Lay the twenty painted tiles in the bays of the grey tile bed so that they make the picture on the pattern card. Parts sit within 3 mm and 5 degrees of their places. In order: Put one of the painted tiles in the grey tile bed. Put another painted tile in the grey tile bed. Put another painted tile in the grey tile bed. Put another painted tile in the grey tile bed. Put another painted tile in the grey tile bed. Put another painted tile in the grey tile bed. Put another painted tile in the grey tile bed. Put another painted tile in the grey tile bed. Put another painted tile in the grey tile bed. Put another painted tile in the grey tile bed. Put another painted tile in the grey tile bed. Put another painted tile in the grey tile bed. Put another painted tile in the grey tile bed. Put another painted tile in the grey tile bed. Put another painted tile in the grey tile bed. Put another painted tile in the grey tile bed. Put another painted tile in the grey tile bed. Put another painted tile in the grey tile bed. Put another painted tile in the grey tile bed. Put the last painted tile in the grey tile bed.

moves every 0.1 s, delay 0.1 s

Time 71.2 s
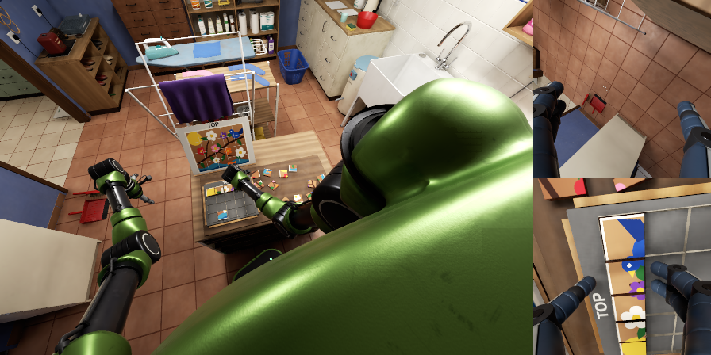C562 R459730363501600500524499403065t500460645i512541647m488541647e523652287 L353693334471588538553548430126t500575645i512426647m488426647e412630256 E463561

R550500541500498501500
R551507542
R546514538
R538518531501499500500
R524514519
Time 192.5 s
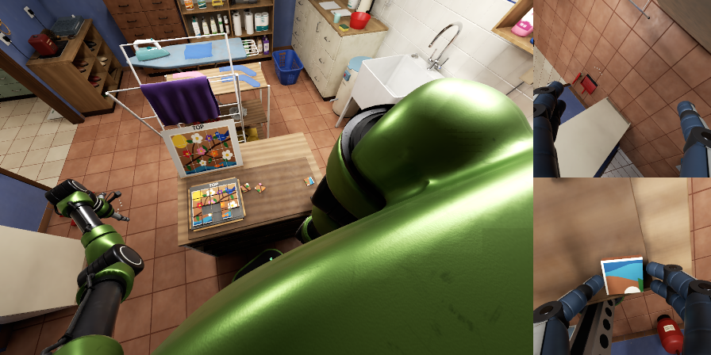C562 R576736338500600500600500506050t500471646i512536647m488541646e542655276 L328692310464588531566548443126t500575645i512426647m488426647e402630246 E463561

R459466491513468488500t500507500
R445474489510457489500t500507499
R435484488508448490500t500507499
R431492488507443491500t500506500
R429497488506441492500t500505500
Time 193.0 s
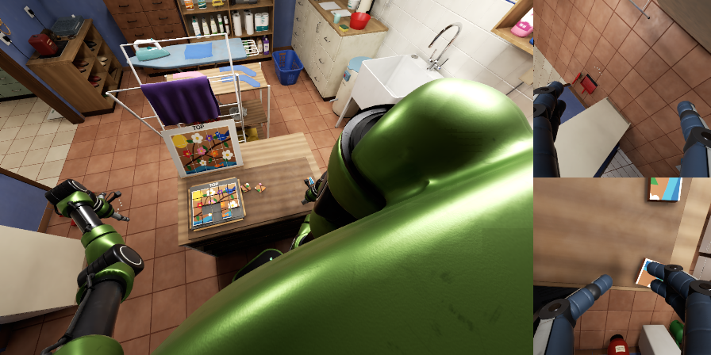C562 R558725336510598519583481553040t500481645i512537647m488541647e532654259 L328693311464588531566548443126t500575645i512426647m488426647e403630247 E463561

R429499488504440493500t500505500
R428500487504440494500t500506500
R428500488504440495500t500505500
R428500488504440496500t500505500
R428500489504440497500t500506500
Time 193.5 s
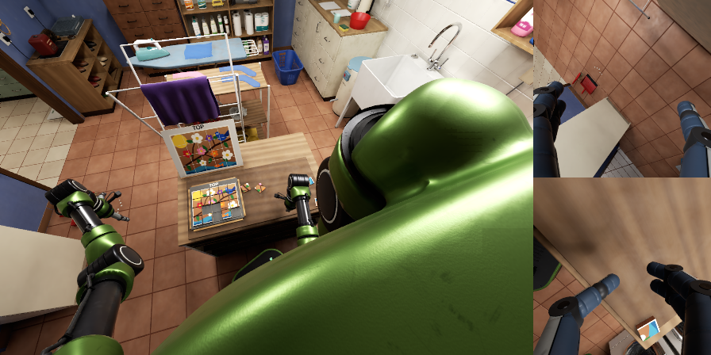C562 R528724331499595530513470595033t500489646i512537647m488541647e540651247 L328692311464588531566548443126t500575645i512426647m488426647e402630247 E463561

R428501489503440497500t500503500i500499500
R428501489502440497500t500503498i500496499m500496499
R428501490503440497500t500502500i500497500m500497500
R428501490504440498500i500495500m500495500
R427501490504440498500i500495500m500495500
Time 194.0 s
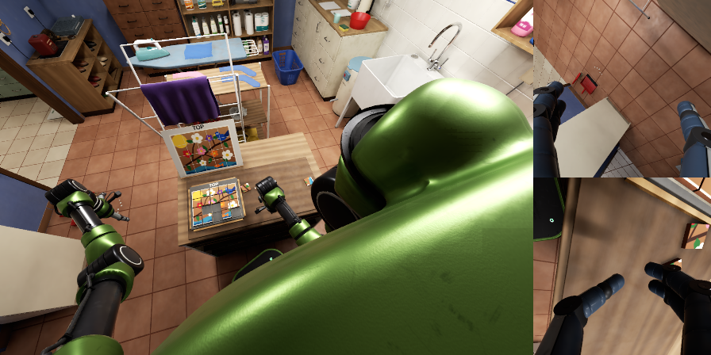C562 R498725326480595525436468570025t500494645i512534646m488538647e550653255 L328692311464588531566548443126t500575645i512426647m488426647e402630247 E463561

R427502490502440497500i500495500m500495500
R429504490500442495500i500495500m500495500
R433506491498445494500i500495500m500495500
R443508492496453493500i500495500m500495500
R456508494495464492500i500495500m500495500
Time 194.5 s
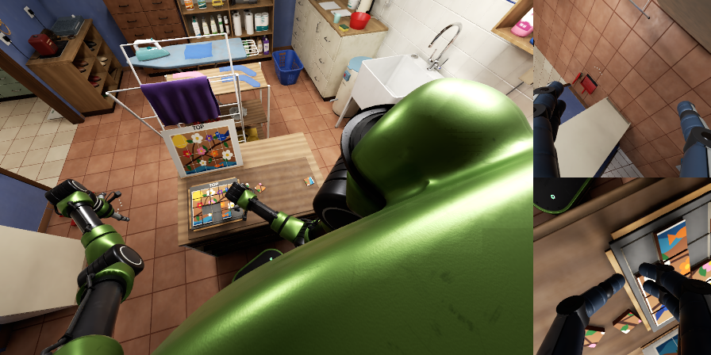C562 R469727322472596505404472500017t500495646i512527646m488531647e541655271 L328692311464588531566548443126t500575645i512426647m488426647e403630247 E463561

R474506496496478494500i500495500m500495500
Ri500495500m500495500
Ri500495500m500495500
Ri500495500m500495500
Ri500495500m500495500
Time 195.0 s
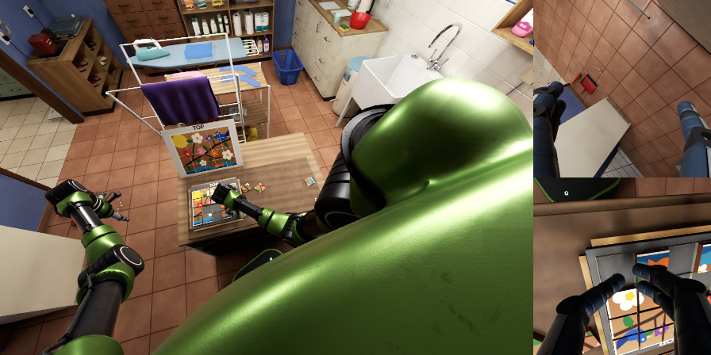C562 R460729320479598495405478476010t500495646i512520646m488524647e530654277 L329692310464588531566548443126t500575645i512426647m488426647e403630246 E463561

Ri500495500m500495500
R500500500500500500500i500495500m500495500
Ri500495500m500495500
R506497500501504502500t500485500i500505500m500501500
R517493501503513505500t500477500i500514500m500510500
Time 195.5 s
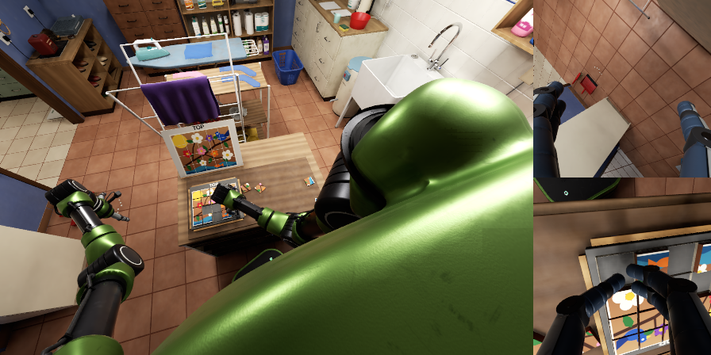C562 R460729320479598495405478476003t500494646i512513647m488517647e529654277 L329693310464588531566548443126t500575645i512426647m488426647e403630247 E463561

R534490503504525507500t500473500i500523500m500519500
R550490504504538508500t500478500i500520500m500518500
R562492506503549508500
R569494507501556506500
R572496508499559504500
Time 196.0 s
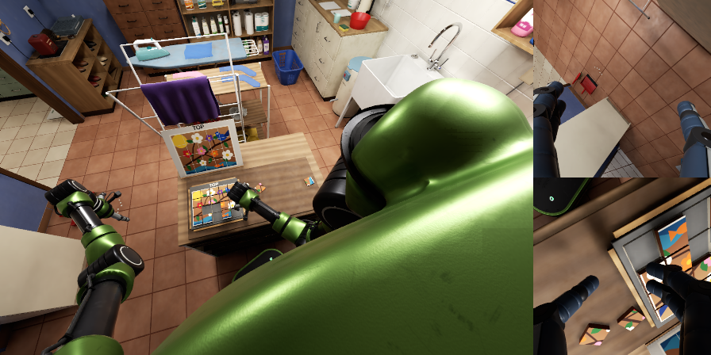C562 R476726323471595511407469518056t500463646i512536647m488536647e542655270 L328692310464588531566548443126t500575645i512426647m488426647e403630247 E463561

R573498509497560502500
R573499509495560502500
R572500509494560501500
R572500509495560502500
R573499509497560503500
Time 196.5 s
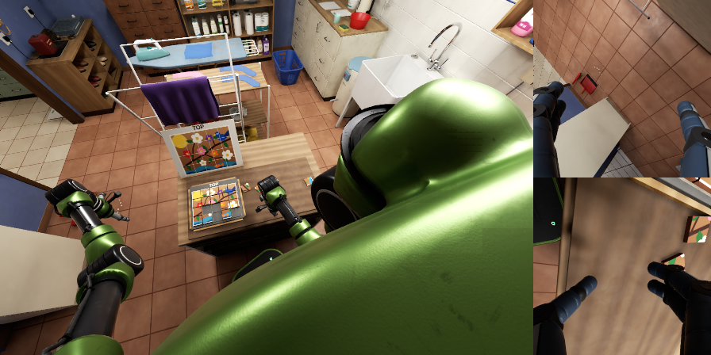C562 R505725328484595526454469583059t500462646i512537647m488537647e550653255 L328692311464588531566548443126t500575645i512426647m488426647e403630247 E463561

R573498509498560504500
R573498509498560504500
R573499510497560504500
R573500511497559504500
R574501512497559505500
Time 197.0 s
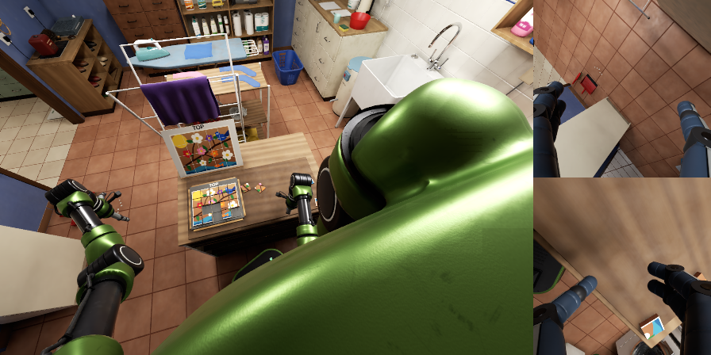C562 R535724332502596527535474590059t500462646i512537647m488537647e539651247 L328692311464588531566548443126t500575645i512426647m488426647e402630247 E463561

R574502512496559507500
R574503512495559508500
R572504511494557509500
R565506510492551510500
R553510508488542512500
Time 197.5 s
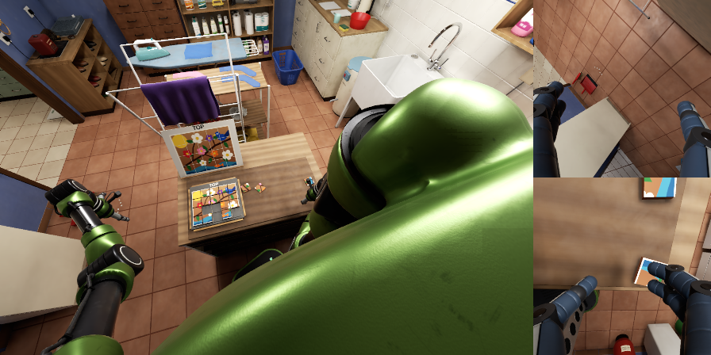C562 R565726337509599514593486535059t500462646i512537647m488537647e532654260 L328692311464588531566548443126t500575645i512426647m488426647e403630247 E463561

R537510506488529511500
R521507503491516508500
hold
hold
hold
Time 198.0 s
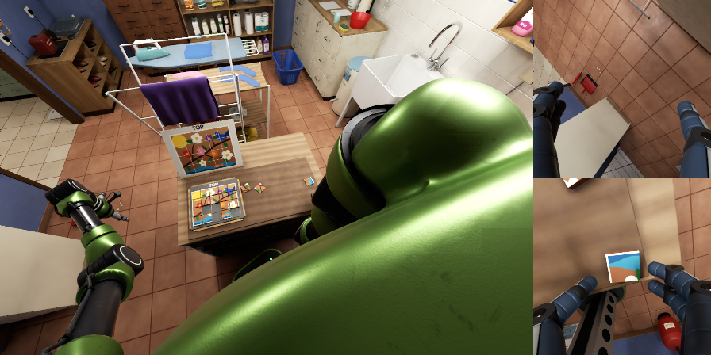C562 R576729338499600500600501504059t500462646i512538647m488537647e540655274 L328692310464588531566548443126t500575645i512426647m488426647e402630246 E463561

hold
hold
hold
R502510500500499500500
R503519499500498500500
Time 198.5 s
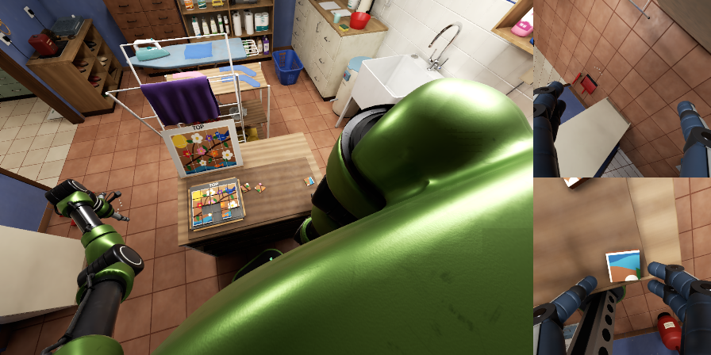C562 R577729339500600500600500504059t500462646i512538647m488537647e541655274 L328692311464588531566548443126t500575645i512426647m488426647e402630247 E463561

R502525499
R502524499
R501518499
R501512499
R500506499
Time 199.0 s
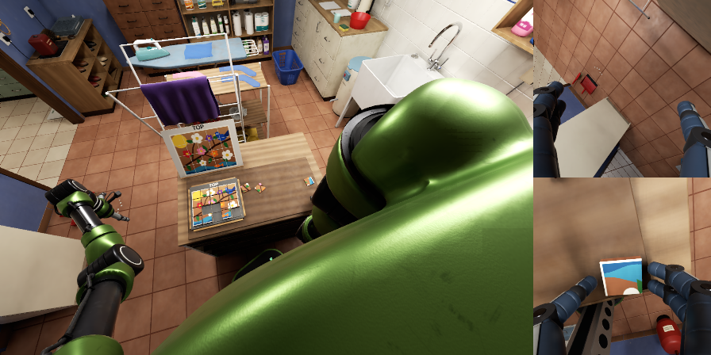C562 R577738339500600500600500506059t500462646i512538647m488537647e542655277 L328692310464588531566548443126t500575645i512426647m488426647e402630247 E463561

hold
hold
R500500499
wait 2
Rt500505500i500495500m500495500
R500500499500501500500
Rt500505500i500495500m500495500
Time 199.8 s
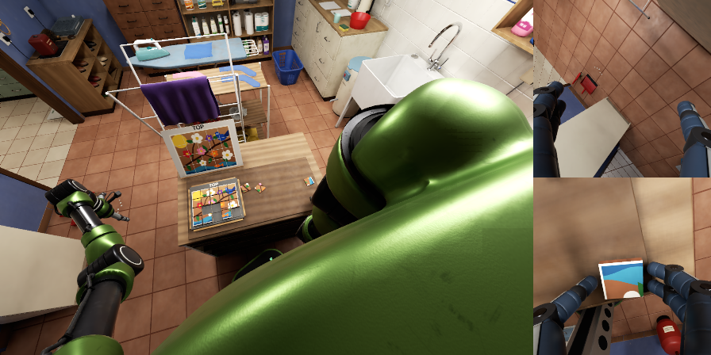C562 R577739339500600500600500506055t500464646i512536647m488536647e543655277 L328692311464588531566548443126t500575645i512426647m488426647e402630247 E463561

R500500499500500500500t500506500i500495500m500495500
Ri500495500m500495500
Rt500506499i500495500m500495500
Rt500501499i500499500m500495500
R501499500t500504499i500498500m500498500
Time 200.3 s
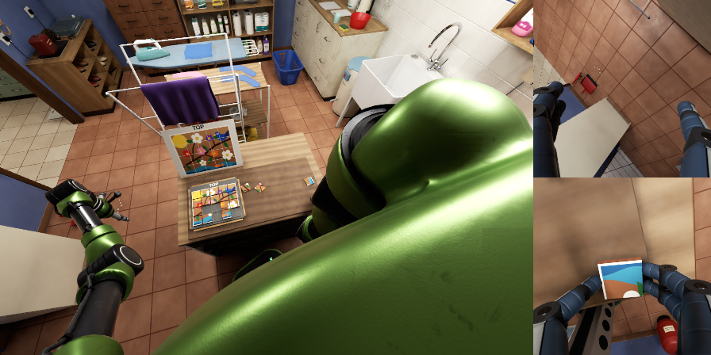C562 R577739339500600500600500506045t500468646i512530647m488531647e543655277 L328692311464588531566548443126t500575645i512426647m488426647e402630247 E463561

R501492500t500508498i500496499m500496499
R499483499501498499500t500511497i500493498m500494498
R489471497506491494500t500510498m500493498
R476464494512482489500i500492498m500492498
R459465491514469487500
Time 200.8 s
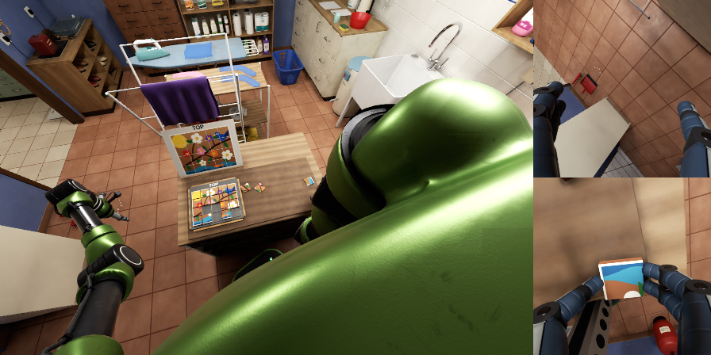C562 R575733338503600503599497510044t500470645i512530646m488531647e540655275 L328692310464588531566548443126t500575645i512426647m488426647e402630246 E463561

R445473489513457487500
R435484488508448489500
R431493488505443491500
R429498488502442493500
R429500488502441494500
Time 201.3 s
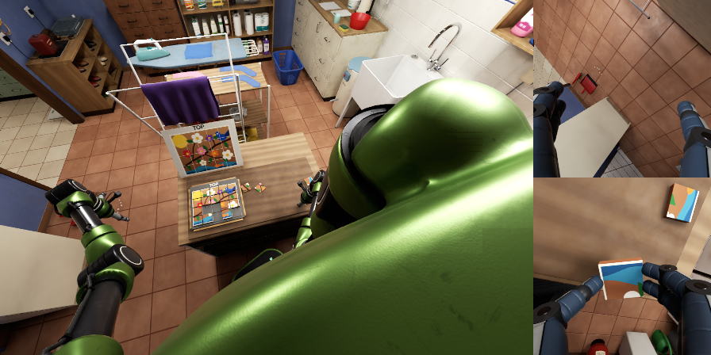C562 R552725335511597523571477566044t500470645i512530646m488530646e532653255 L328693311464588531566548443126t500575645i512426647m488426647e403630247 E463561

R429500488502441495500
R429500488503440496500
R428500488504440496500
R428500489504440497500
R428500489505440497500
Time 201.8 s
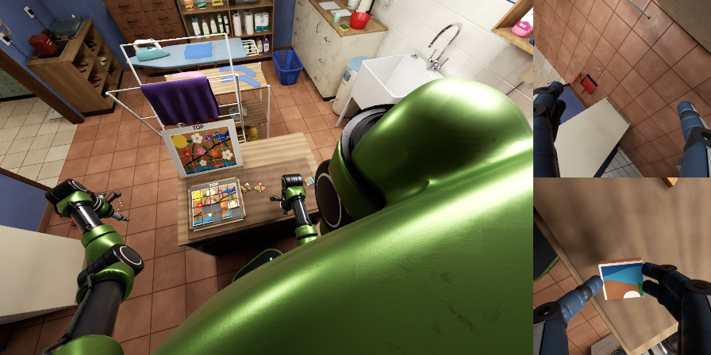C562 R522725330496595530496470595044t500470645i512530646m488530646e543651247 L328692311464588531566548443126t500575645i512426647m488426647e403630247 E463561

R428501490504440498500
R427502490503440497500
R427502490502440496500
R427502491502440496500
R427502490501440496500
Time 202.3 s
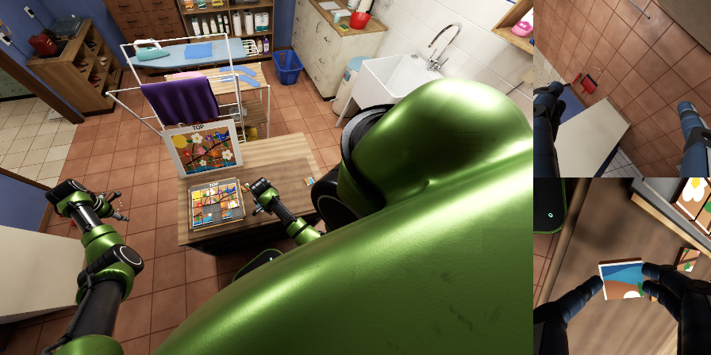C562 R492725326477595523425468558044t500470645i512530646m488530646e550653259 L328692311464588531566548443126t500575645i512426647m488426647e402630247 E463561

R429504491499442495500
R433506491497445493500
R443508492496454492500
R456509494495464492500
R474507496496478494500
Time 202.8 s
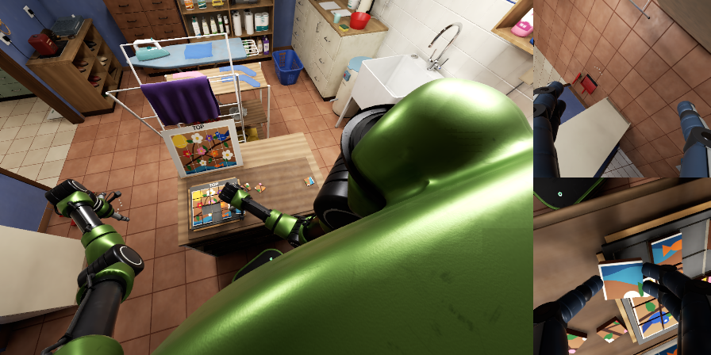C562 R465728322477597501403477489044t500470645i512530646m488530646e536655274 L328692310464588531566548443126t500575645i512426647m488426647e403630247 E463561

R488503498
hold
hold
R502499499500500501500
hold
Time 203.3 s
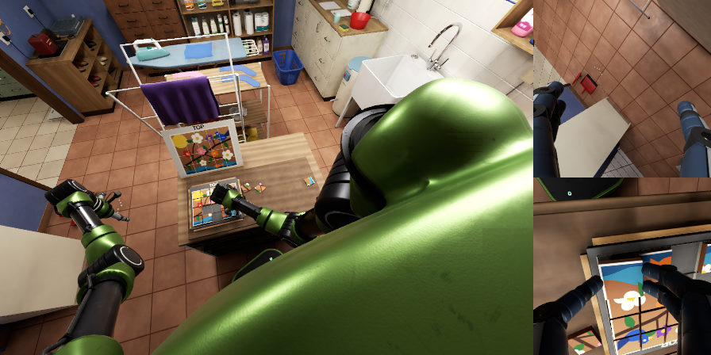C562 R460729321481598495405481476044t500470645i512530646m488530646e528654278 L329692310464588531566548443126t500575645i512426647m488426647e403630247 E463561

R501500500
hold
R501503500
R501507501499501502500
R501510501499501503500
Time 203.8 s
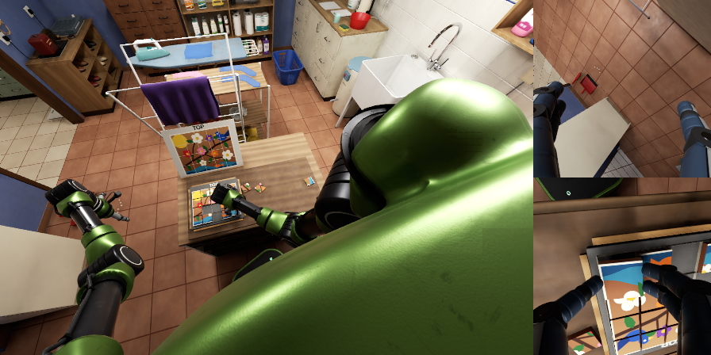C562 R460730321481598495405480476044t500470645i512530646m488530646e528654278 L329692310464588531566548443126t500575645i512426647m488426647e403630247 E463561

R501510501
R501508500
hold
R501501499
hold
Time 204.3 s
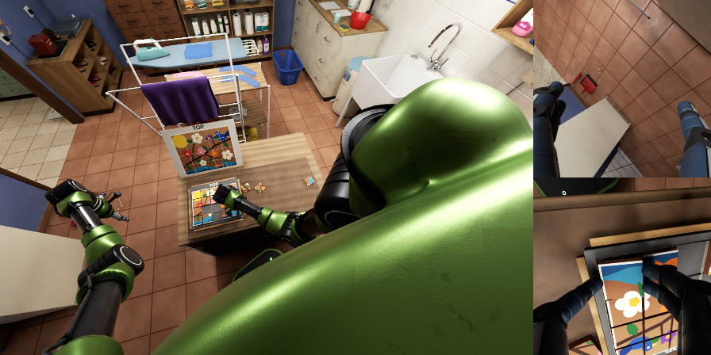C562 R460733321478597494405478477044t500470645i512530646m488530646e528654278 L329692310464588531566548443126t500575645i512426647m488426647e403630247 E463561

hold
R501500499500501500500t500504499i500496499m500496499
Rt500499500i500499500m500499500
Rt500498500i500502500m500502500
R501499500500500500500t500497500i500503500m500503500
R502492500t500496500i500504500m500504500
R502485501500498500500t500491500i500507500m500507500
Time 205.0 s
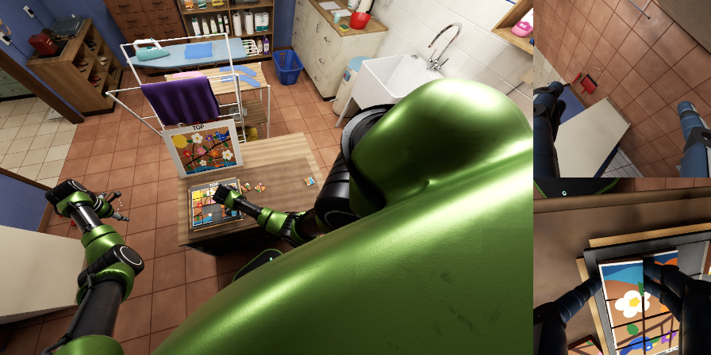C562 R460733321479598495405478478048t500468645i512533646m488533647e528654278 L329692310464588531566548443126t500575645i512426647m488426647e403630247 E463561

R503478506500492499500t500490500i500508500m500508500
R504477512501483498500t500493500
R505481522502470497500
R507486530503459496500
R510492536504451495500
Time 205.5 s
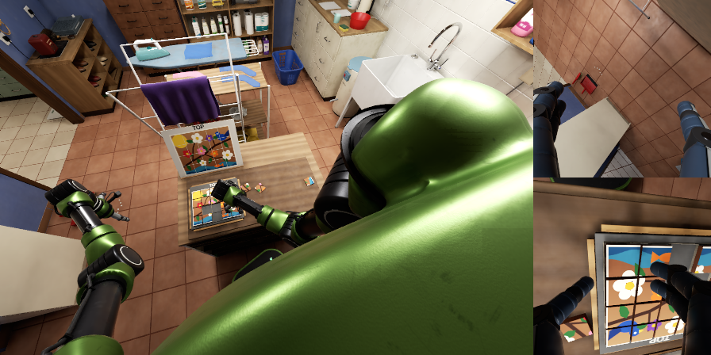C562 R461726326482598491412480457066t500458645i512540646m488541647e529654278 L328692310464588531566548443126t500575645i512426647m488426647e403630247 E463561

R511496539505447495500
R512498540506445495500
R512499541507444496500
R512500540507443498500
R512500540508444499500
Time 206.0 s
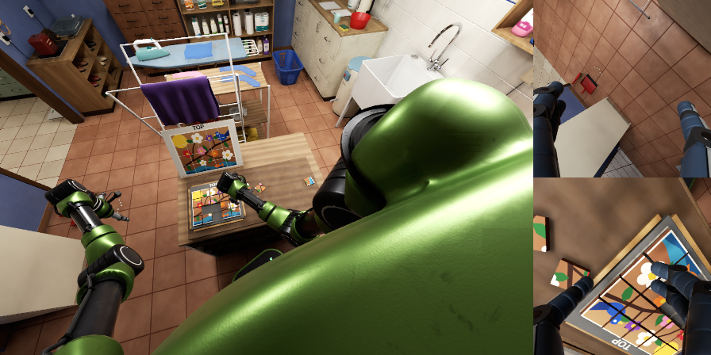C562 R465724342497599489465489407066t500458645i512541646m488541647e529654279 L329692310464588531566548443126t500575645i512426647m488426647e403630246 E463561

R512501539508445501500
R511501537508449502500
R510503532507457502500
R508504524506466502500
R505503515504479502500
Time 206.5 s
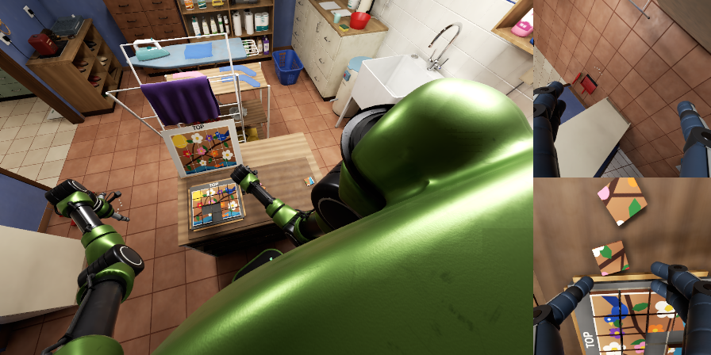C562 R469725357501600497535497406066t500458645i512541646m488541647e532654279 L328692310464588531566548443126t500575645i512426647m488426647e403630246 E463561

hold
hold
hold
hold
L501500499
R501505500e498505502 L501504499e498503502
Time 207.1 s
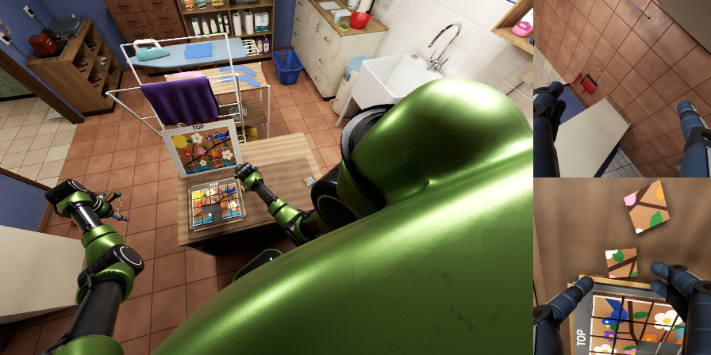C562 R470726360500600500547500412066t500458645i512541646m488541647e533654279 L328692310464588531566548443126t500575645i512426647m488426647e403630246 E463561

R501512500e498513502 L501512499e498511502
R501520499e499521502 L501519499e499519502
R501522499e499523501 L501521500e499522501
R501518499e499519501 L501517500e499518501
hold
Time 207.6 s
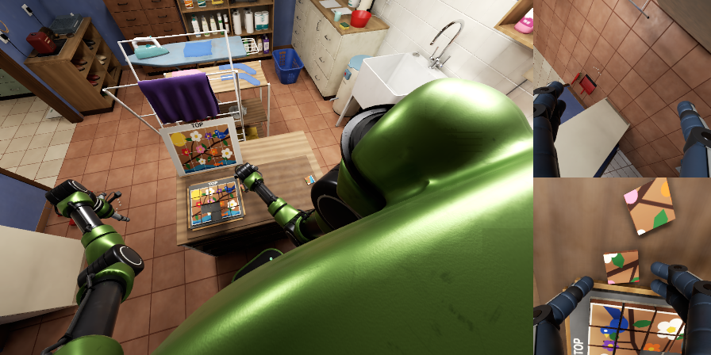C562 R470726360500600500547500412066t500458645i512541646m488541647e533654279 L328693310464588531566548443126t500575645i512426647m488426647e403630247 E463561

L501503499
hold
hold
R500508499t500505500i500495500m500495500
R500515499
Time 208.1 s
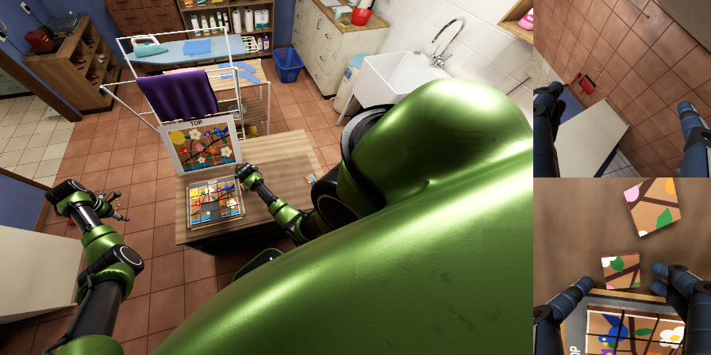C562 R470726360500600500547500412066t500458645i512541646m488541647e533654279 L328692310464588531566548443126t500575645i512426647m488426647e403630247 E463561

R500517499t500505500i500495500m500495500
R501512499t500505500i500495500m500495500
R501506499t500505500i500495500m500495500
Rt500505500i500495500m500495500
Rt500505500i500495500m500495500
